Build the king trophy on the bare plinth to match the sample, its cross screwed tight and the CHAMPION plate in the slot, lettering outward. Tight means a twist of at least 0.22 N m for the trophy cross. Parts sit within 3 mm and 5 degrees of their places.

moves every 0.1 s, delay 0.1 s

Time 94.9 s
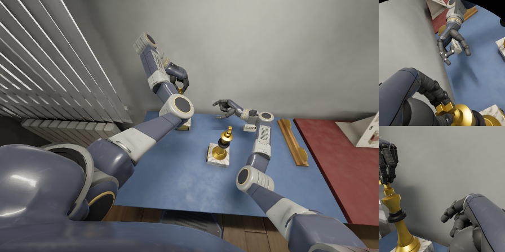C554 R537628369413550506484462591039t515509624i515584625m507543574r490540566l479539560e555617272 L488602380504600502400504500007t515465624i524442626m507443625r490457556l478458551e489573317 E516553

L497501498499525501500t500497499i500503499m500502499e490463512
L497501498499532501500t500501500i500499500m500499500e480459516
L498500499500523500500t500502500i500498500m500498500
Lt500503500i499497500m500497500
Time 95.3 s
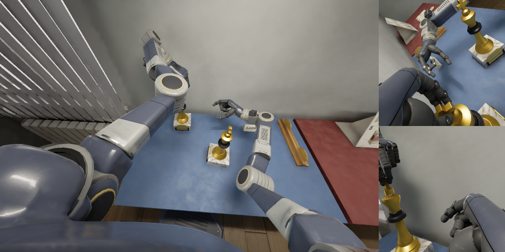C554 R537628368413550506484462591039t515509624i515584625m507543574r490540566l479539560e556617272 L488602380504600499407504537011t515466624i524439626m506441626r490457556l478458551e484559322 E516554

Lt500504500i499497500m500496500
Lt500506500i499494499m500493500r500500503l501502503
Lt500504500m500495500r500501504l500501503
L500499498i500497499r500502507l501502505
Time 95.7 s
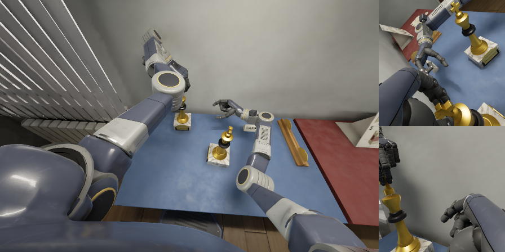C554 R537628368413550506484462591039t515509624i515584625m507543574r490540566l479539560e556617272 L488602380504600499407504537022t515472624i523434625m507435626r490458558l478459553e484559322 E516554

Li501500500r500500504l500501503e499496500
L501495499500493502500r500499504
L503489501500481504500r500500502l500500502
L503488501500466503500i500501500r500500502
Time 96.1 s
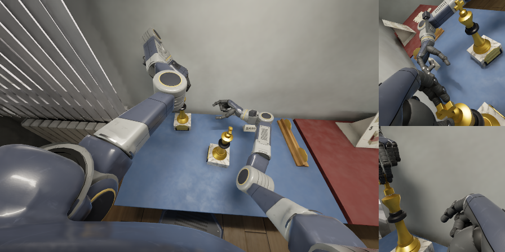C554 R537628368413550506484462591039t515509624i515584625m507543574r490540566l479539560e556617272 L488600380501600500401501517023t515472624i524434625m507434626r490458564l478460557e488558320 E516553

R500499498 L501490499500452502500r500501501e537498478
L499493498500444501500r500501501l501500502e541499471
L499496498500442500500r500501501e541502465
L498499498500442500500r500501501e537507463
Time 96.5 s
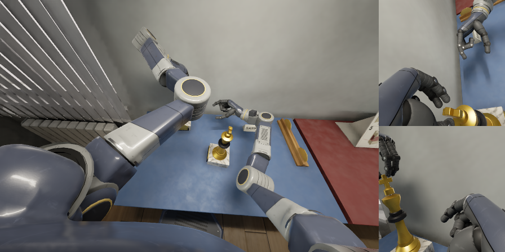C554 R537628368413550506484462591039t515509624i515584625m507543574r490540566l479539560e556617272 L488597380500600499416500446023t515472624i524434625m507434626r490459565l479461559e505557308 E516553

L498500498500443501500
L498500498500445501500e528514461
L499499499501449501500e522511464
L499499498501452501500e516509470
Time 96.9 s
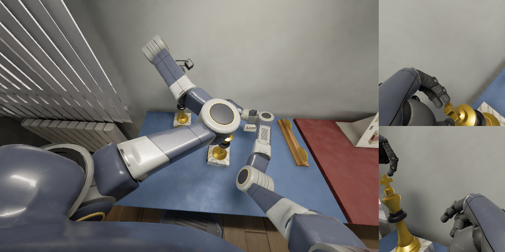C554 R537628369413550506484462591039t515509624i515584625m507543574r490540566l479539560e556617272 L487598380501600499484499401023t515472624i524434625m507434626r490460566l479461559e518562291 E516554

L500499498500453501500
L500500499500454501500
L500501499500453502500
L500503498500452501500
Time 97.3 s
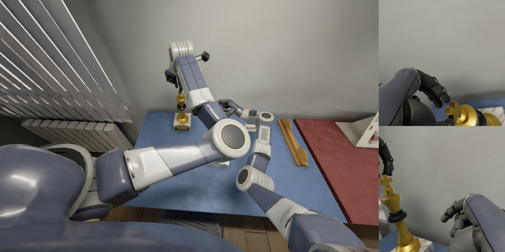C554 R537628369413550506484462591039t515509624i515584625m507543574r490540566l479539560e556617272 L487598379500600500553500415023t515472624i524434625m507434626r490460566l479461559e520569285 E516554

L500505498500454500500t500495500i500505500m500506500e491505517
L500509499500460500500e490499519
L499510499500471500500t500495500i500505500m500506500
L499507499500491500500t500495500i500505500m500506500
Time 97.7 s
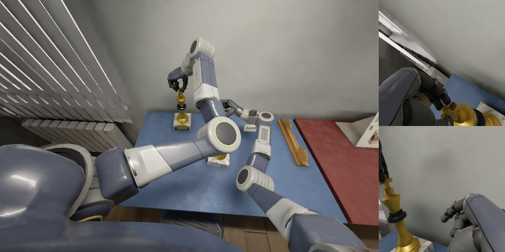C554 R537628368413550506484462591039t515509624i515584625m507543574r490540566l479539560e556617272 L487602379500600500592500460013t515468625i524440626m507441626r490460566l479461559e516571291 E516553

L499502499500511500500t500497499i500501499m500502499
L499500499500529500500t501487496i499505498m499505497r500500498l500500499
L498500500500540499500t502479492i498510496m499508495r500500497l500500497e509500482
L498500500500544500500t502474489i497513495m499510495r500500497
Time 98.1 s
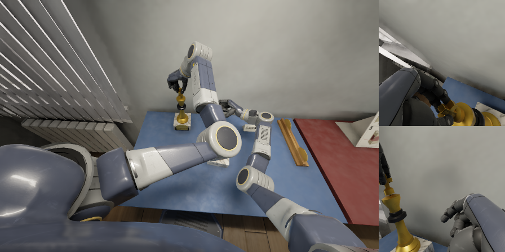C554 R537628369413550506484462591039t515509624i515584625m507543574r490540566l479539560e555617272 L487602379501600500564499423007t515465624i524441625m506445624r490460564l479460557e519572286 E516553

L498499501500544500500t503470486i497516494m499512494r500500497l501499497
L499499501500545500500i497517493r500500497
L499499501501546500500t503470486i497518493m500512494r500500497l501499498
L499499501501547500500t503471486i497516493r500500497l500500498
